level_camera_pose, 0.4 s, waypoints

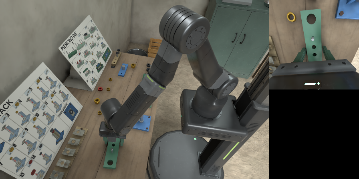R -48 760 427, 0 100 0, 100 0 -8, 60. Base. Camera 775, 4 70 71, 100 -6 0
R488690357500600500600500492060 B500500500

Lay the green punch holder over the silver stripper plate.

R488689357500600500600500492039
